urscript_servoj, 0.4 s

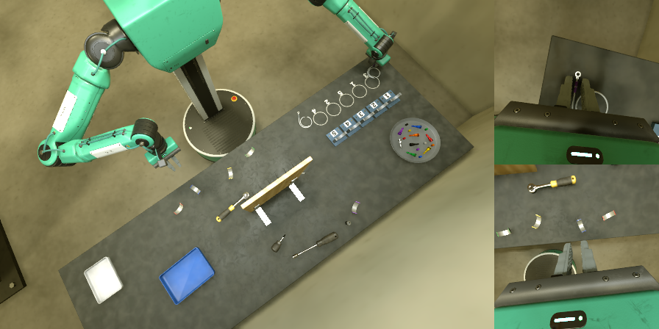R joints 42 65 -44 138 59 -98 -125, 454 -303 296, 34 -6 -94, 8 -99 9, 16. L joints 32 61 -47 47 55 -60 -98, 492 818 15, -2 37 -93, 100 6 1, 16. Torso joints 791. Base. Camera 818 -134 1183, -22 7 -97, 57 82 -8
servoj([0.7325, 1.1333, -0.7646, 2.4095, 1.0214, -1.7017, -2.1878]) # right
rq_move(219) # right
servoj([0.5597, 1.0707, -0.8183, 0.8152, 0.9624, -1.0511, -1.7047]) # left
rq_move(219) # left
set_torso([0.791])
set_base([0.000, 0.000, 0.0000])

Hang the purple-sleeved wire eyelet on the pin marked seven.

servoj([0.5618, 1.0685, -0.8185, 0.8102, 0.9626, -1.0512, -1.7083]) # left
rq_move(255) # left
